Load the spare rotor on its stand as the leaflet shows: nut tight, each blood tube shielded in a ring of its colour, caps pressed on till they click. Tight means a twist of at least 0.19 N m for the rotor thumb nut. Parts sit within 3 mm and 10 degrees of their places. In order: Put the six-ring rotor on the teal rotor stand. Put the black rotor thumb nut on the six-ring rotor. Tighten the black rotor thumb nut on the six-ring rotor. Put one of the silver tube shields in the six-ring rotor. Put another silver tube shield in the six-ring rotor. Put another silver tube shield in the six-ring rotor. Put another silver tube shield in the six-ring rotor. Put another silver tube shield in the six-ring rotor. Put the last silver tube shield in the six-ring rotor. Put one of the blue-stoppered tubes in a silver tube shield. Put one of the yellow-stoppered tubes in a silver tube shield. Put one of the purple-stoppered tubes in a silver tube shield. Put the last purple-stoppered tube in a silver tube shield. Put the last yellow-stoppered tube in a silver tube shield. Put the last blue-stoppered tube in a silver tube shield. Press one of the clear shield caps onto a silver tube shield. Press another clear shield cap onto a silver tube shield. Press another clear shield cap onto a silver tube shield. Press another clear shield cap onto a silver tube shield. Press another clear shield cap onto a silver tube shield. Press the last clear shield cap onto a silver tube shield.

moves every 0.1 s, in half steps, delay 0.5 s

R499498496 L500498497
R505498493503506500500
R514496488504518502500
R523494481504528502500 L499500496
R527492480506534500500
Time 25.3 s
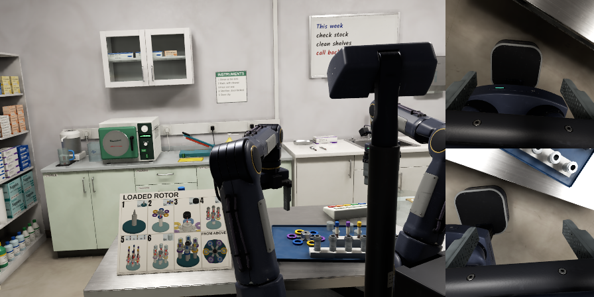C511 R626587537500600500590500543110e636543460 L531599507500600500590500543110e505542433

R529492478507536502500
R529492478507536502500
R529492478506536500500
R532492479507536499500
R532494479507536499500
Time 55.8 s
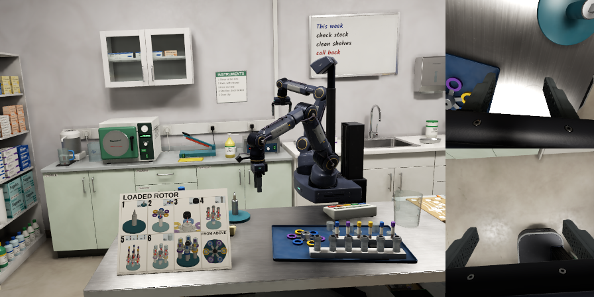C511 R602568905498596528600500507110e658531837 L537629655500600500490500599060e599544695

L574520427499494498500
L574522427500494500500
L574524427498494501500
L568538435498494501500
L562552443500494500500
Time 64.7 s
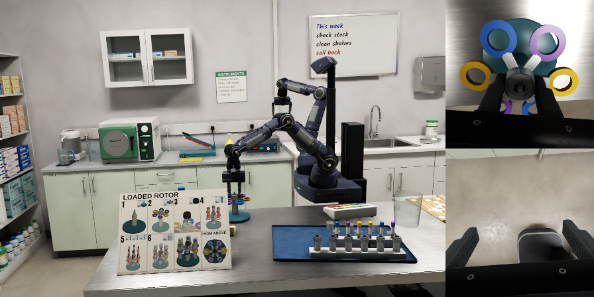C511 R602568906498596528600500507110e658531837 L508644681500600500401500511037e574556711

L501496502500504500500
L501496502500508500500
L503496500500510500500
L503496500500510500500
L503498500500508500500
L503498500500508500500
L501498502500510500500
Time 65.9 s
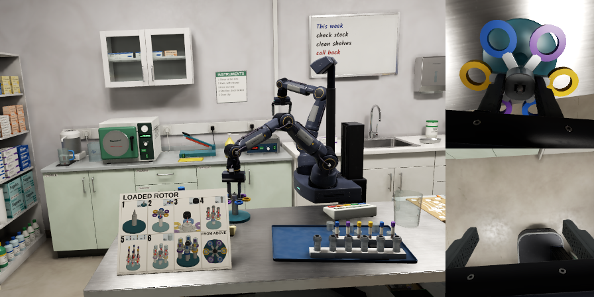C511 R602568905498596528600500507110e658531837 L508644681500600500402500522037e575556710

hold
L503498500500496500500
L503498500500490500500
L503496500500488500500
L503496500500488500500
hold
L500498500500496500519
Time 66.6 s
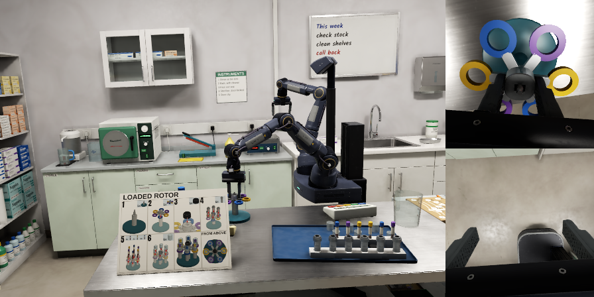C511 R602568905498596528600500507110e658531837 L508644681500600500403500522037e575556710

hold
L503498500
hold
L503496500
L502478499
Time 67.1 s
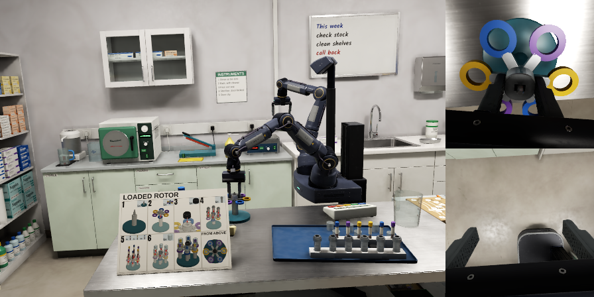C511 R602568905498596528600500507110e658531837 L508644681500600500401500514037e575556711

L503456497
L512432493
L526422484500500500494
L550438466
L572468449
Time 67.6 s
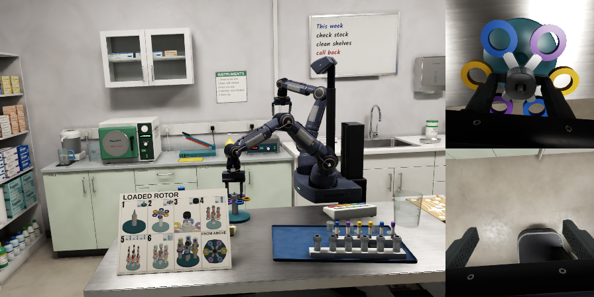C511 R602568905498596528600500507110e658531837 L508644681500600500401500513056e575556711

L586488438500500500500
L589500435
L589506435
L592508433
L591506434
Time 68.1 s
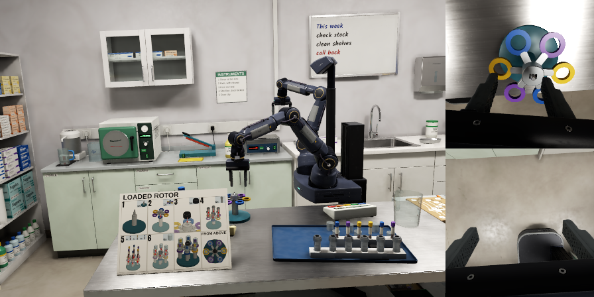C511 R602568906498596528600500507110e658531837 L516628675500600500401500513056e582550710

L591506434
L591506434
L591506434
L592506433
L594506434
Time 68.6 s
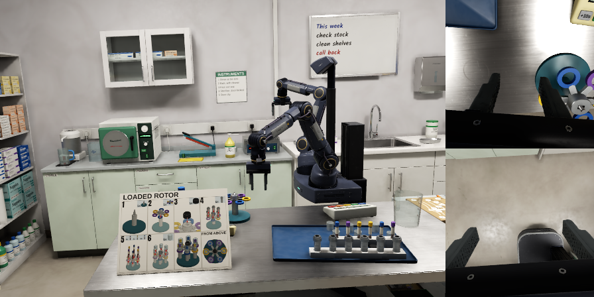C511 R602568905498596528600500507110e658531837 L537629659500600500401500513050e596542703

L594506434
L591506434
L588506434
L589506435
L589508435
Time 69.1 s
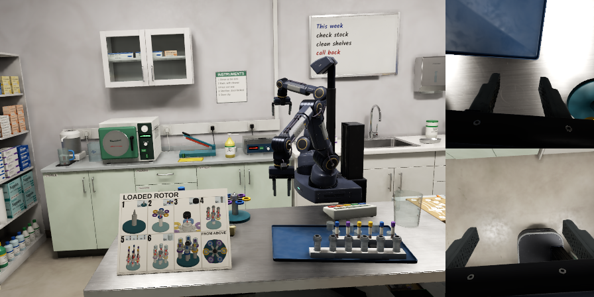C511 R602568905498596528600500507110e658531837 L563631639500600500401500513050e606540696

L589508435
L589506435
L589506435
L591506437
L592506436
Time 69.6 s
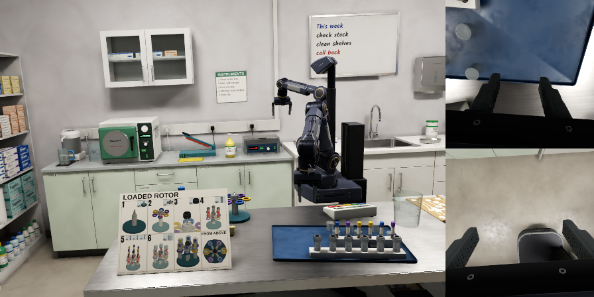C511 R602568905498596528600500507110e658531837 L587633621500600500401500513050e611542689

L591506434
L591508434
L589514435
L588522437
L577542446497498500500
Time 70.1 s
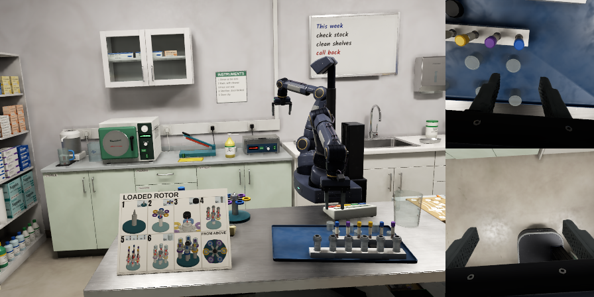C511 R602568905498596527600500507110e658531837 L609635605500600501401500513050e613550678

L565564456
L542574470
L521572485
L509556495
L503536500
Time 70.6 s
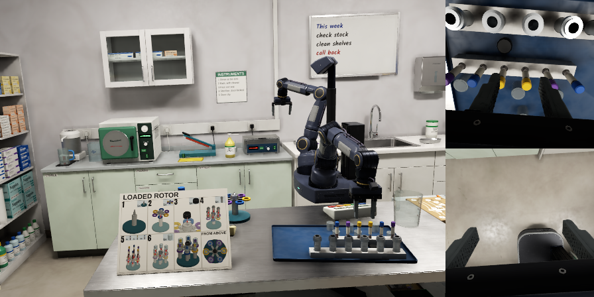C511 R602568905498596527600500507110e658531837 L635640585500600501401500513050e621565662

L498516501500500500500
L498504501
hold
hold
hold
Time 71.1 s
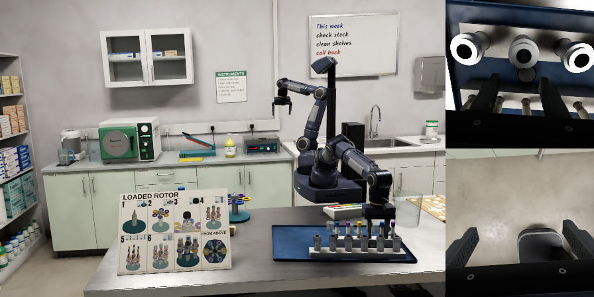C511 R602568905498596528600500507110e658531837 L643657579500600500401500512050e627580654

hold
hold
L500496503
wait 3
L492512506500504500496
L485526510500508500500
L483534511500508500500
L491532508
L497528505500502500500
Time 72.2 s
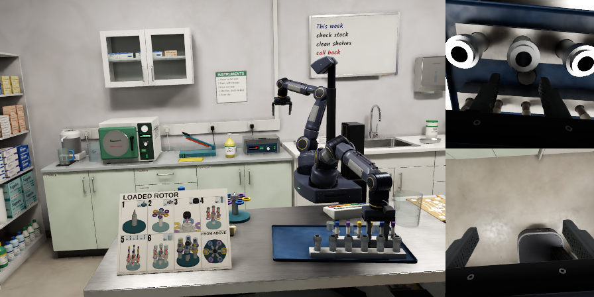C511 R602568905498596528600500507110e658531837 L643659579500600500401500512050e627581653

L497524503
L498512501
L501502502
hold
L501498502500500500460
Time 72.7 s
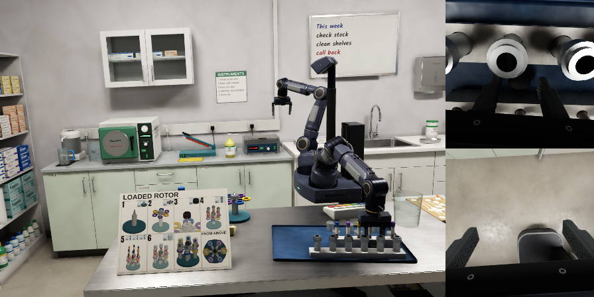C511 R602568905498596528600500507110e658531837 L640666580500600500401500516046e625582653

L501498502500500500460
L500498503500500500460
hold
hold
L501496502498500501467
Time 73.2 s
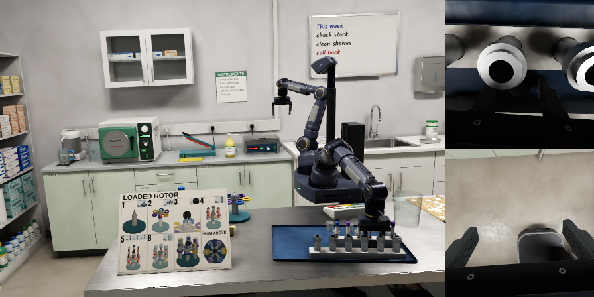C511 R602568905498596528600500507110e658531837 L640669580500600500401500517046e625584653

hold
hold
L500498503
hold
hold
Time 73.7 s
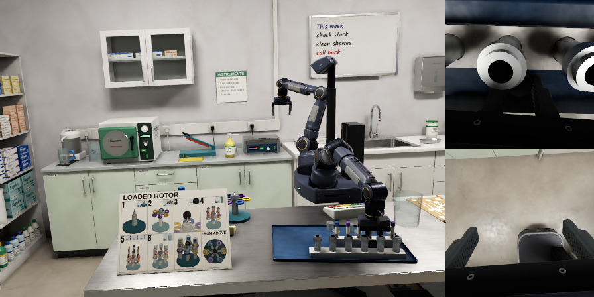C511 R602568905498596528600500507110e658531837 L640669581500600500401500517031e625584653

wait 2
L501478502
L501454502
L500426503
L500406503500500497500
L498394501
L494394505500498500500e496466517
L477408519501496502500
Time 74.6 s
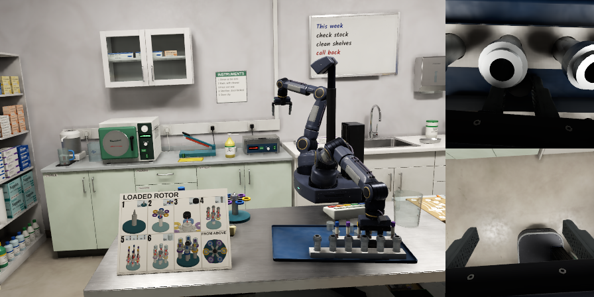C511 R602568905498596528600500507110e658531837 L640668580499600500401499517031e625583653

L457430533501492502500
L436456551500488500500
L421480561500484500500
L412490566500484500500
L413492568502484499500
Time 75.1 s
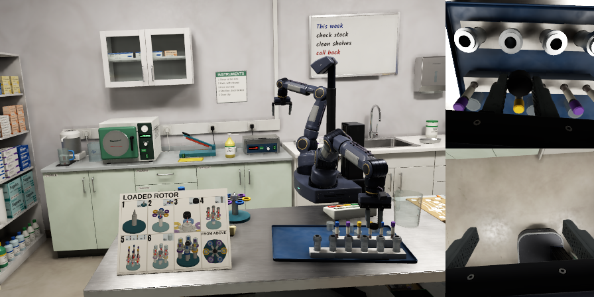C511 R602568905498596528600500507110e658531837 L639643581501600499401501516031e625573657

L415494566502484499500
L415494566500482500500
L413494568500482500500
L415494566501484502500
L415494566501484502500
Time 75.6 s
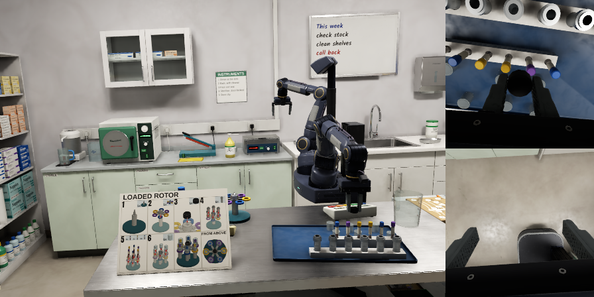C511 R602568905498596528600500507110e658531837 L624633592500600499400500506031e616557670

L413494568500482500500
L415494566500482500500
L413496565501484502500
L413494565501484502500
L415494566500484500500
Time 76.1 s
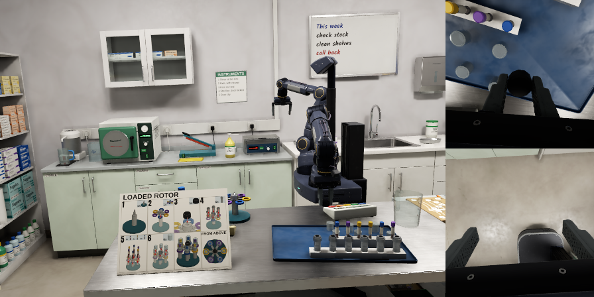C511 R602568905498596528600500507110e658531837 L599632612500600500401500489031e610546684

L415496566500484500500
L416496565500482500500
L415494566501482502500
L415494564501484502500
L413494565500484500500
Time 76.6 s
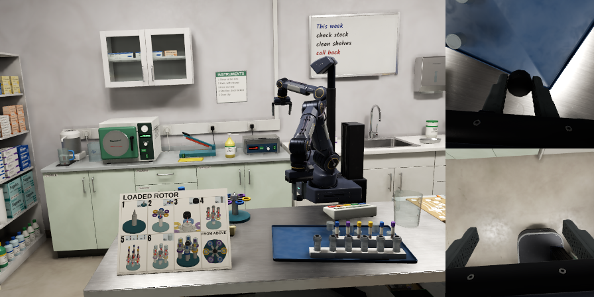C511 R602568905498596528600500507110e658531837 L575631629500600500404500473031e607541694

L415496566500482500500
L413496568501482502500
L415494566501484502500
L413494568500484500500
L415494566500484500500
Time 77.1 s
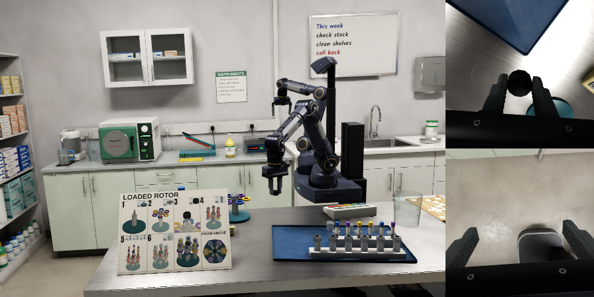C511 R602568905498596528600500507110e658531837 L552630647500600500409500458031e600541701

L417496562500484500500
L421498561500484503500
L437508550500486503500
L454518536501490502500
L474524519
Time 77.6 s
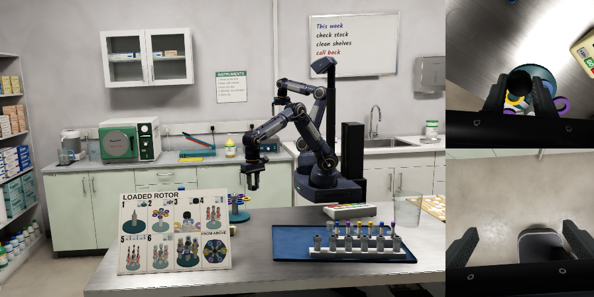C511 R602568905498596528600500507110e658531837 L528629665501600500417501444031e588545709

L491526508500498500500
L501516502
hold
L502498499
hold
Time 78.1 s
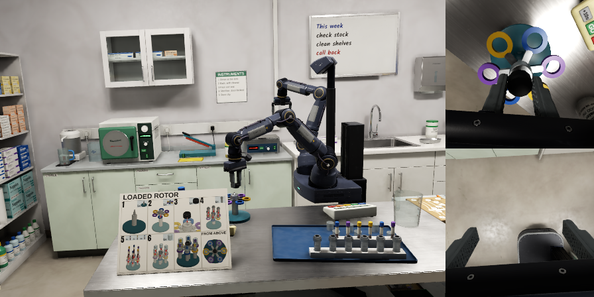C511 R602568906498596528600500507110e658531837 L509631680500600500425500434031e576553716

hold
hold
hold
hold
L506498498
hold
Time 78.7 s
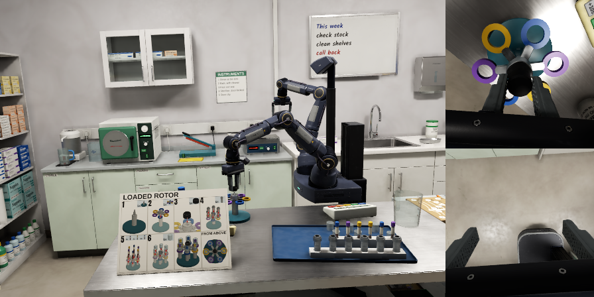C511 R602568906498596528600500507110e658531837 L508634681500600500426500433031e574555716

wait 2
L501502502
L501506502
L501510502
L501510502
L501510502
L503510500
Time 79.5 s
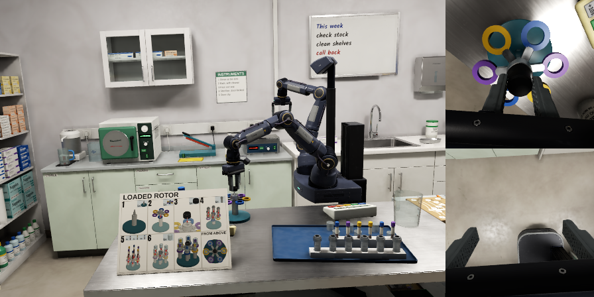C511 R602568906498596528600500507110e658531837 L508634680500600500426500433031e575554716

L503498500
hold
hold
hold
hold
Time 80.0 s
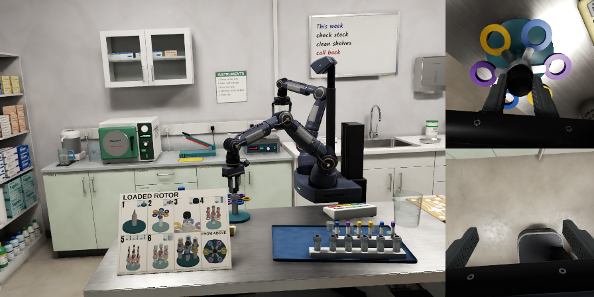C511 R602568906498596528600500507110e658531837 L508637681500600500426500433031e574555716

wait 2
L501500502
L500500503
L498500501
L497500500
L499500498
L500500497
L503500497
L506500498
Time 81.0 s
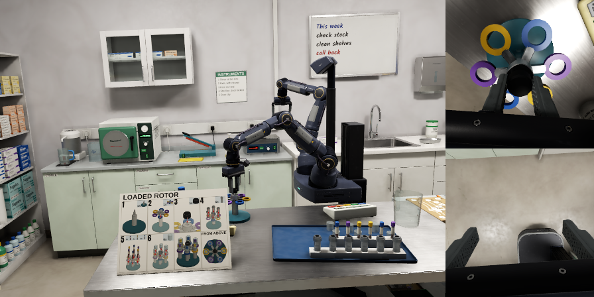C511 R602568905498596528600500507110e658531837 L508637681501600500426500433031e574555716

hold
L504500502
L504498505
L502498506
L501498504
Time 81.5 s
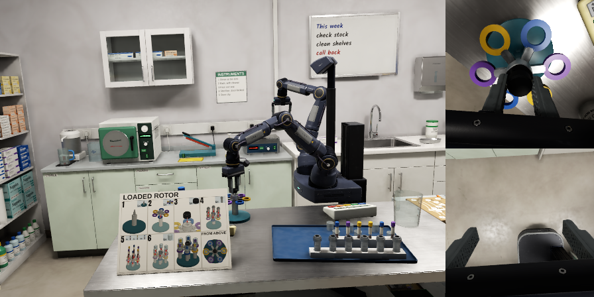C511 R602568906498596528600500507110e658531837 L508637681501600500426501433031e574555716

L498498504
L498500501
L500502500
L502504499
L503506500
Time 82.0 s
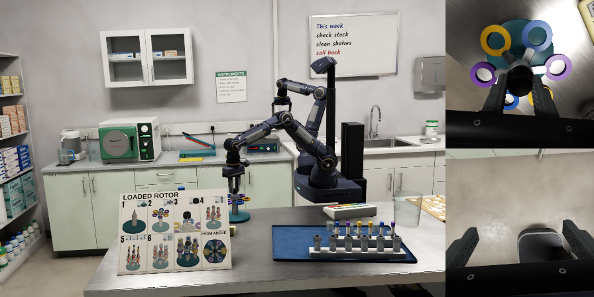C511 R602568905498596528600500507110e658531837 L508637681500600500426500433031e574555716

hold
hold
L501502502498522501500
L502502499500560500500
L502500499500586500500
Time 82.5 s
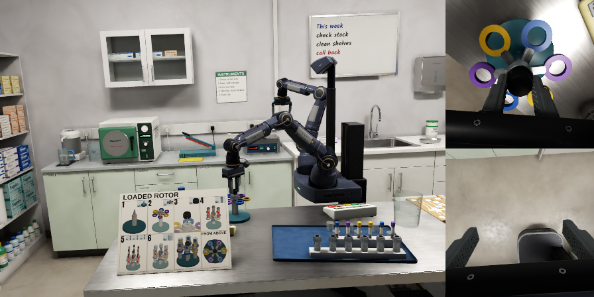C511 R602568905498596528600500507110e658531837 L508638681501600500426501433031e574555716

L502500499500596500500
L503502500500596500500
L503502500501598502500
L503500500500598500500
L503500500500596500500
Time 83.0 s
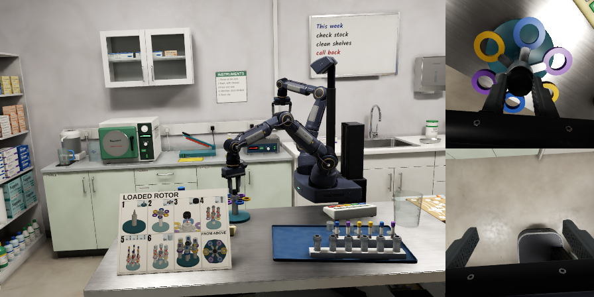C511 R602568906498596528600500507110e658531837 L508638681501600500410500457031e574555715

L503502500500596500500
L503502500500596500500
L503500500500594500500
L503500500500596500500
L503500500500596500500
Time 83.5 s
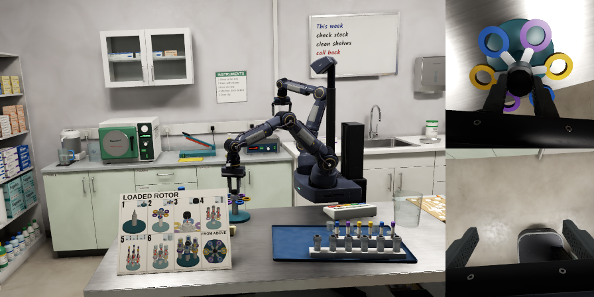C511 R602568905498596528600500507110e658531837 L508638681500600500410500543031e577554709

L503500500500596500500
L503502500500594500500
L502502499500596500500
L502500499500596500500
L502500499500596500500
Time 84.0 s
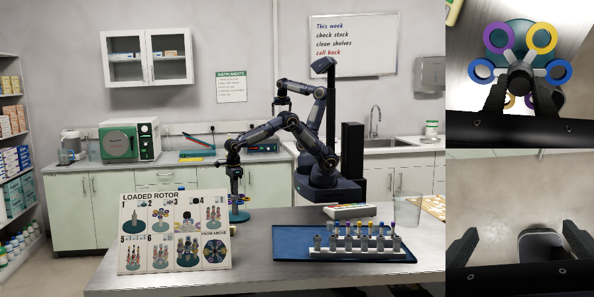C511 R602568905498596528600500507110e658531837 L508638681500600500477500597031e579555704

L503502500500594500500
L503500500500596500500
L502500499500596500500
L502500499500594500500
L502500499499594498500
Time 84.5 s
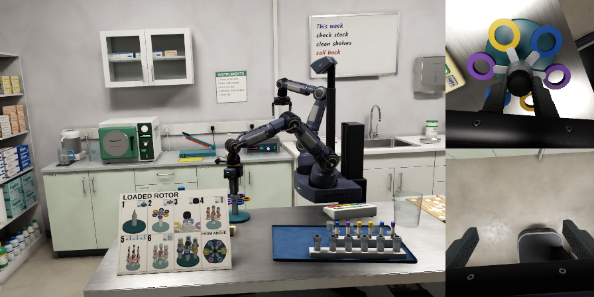C511 R602568906498596528600500507110e658531837 L508638681500600500561500579031e581556699

L502502499500594500500
L502502499500594500500
L502500499500596500500
L502500499500586500500
L502500499500550500500
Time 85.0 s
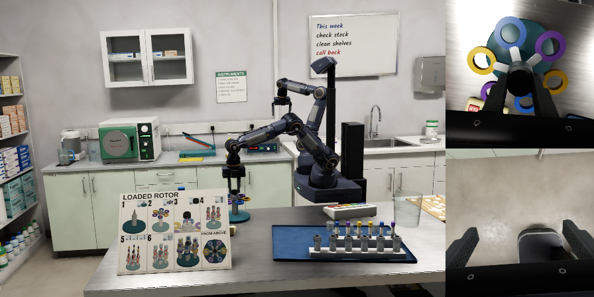C511 R602568906498596528600500507110e658531837 L508638681500600500600500502031e582557694

L502500499500518500500
hold
hold
L502500499500498500510
hold
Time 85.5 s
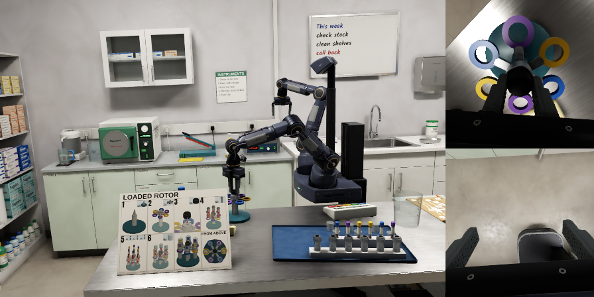C511 R602568906498596528600500507110e658531837 L508638681500600500569500428031e583559690

hold
hold
L503500500500490500500
L504498502500452500500
L503498503500414500500
L501498502500394500500
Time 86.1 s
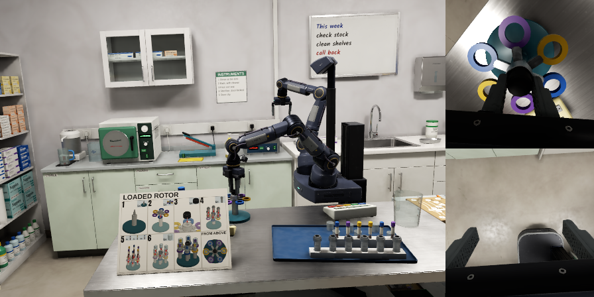C511 R602568906498596528600500507110e658531837 L508638681500600500567500426039e583560689

L500498500500392500500
L501496502498394501500
L503498500500392500500
L503498500500392500500
L503498500500394500500
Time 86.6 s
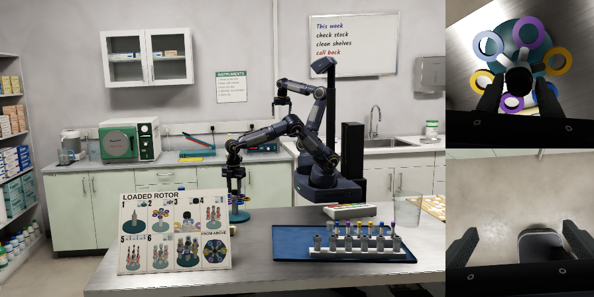C511 R602568905498596528600500507110e658531837 L508639681500600500592500461041e583559691

L503498500500392500500
L501498502500394500500
L501500502500392500500
L503500500500394500500
L503498500500394500500
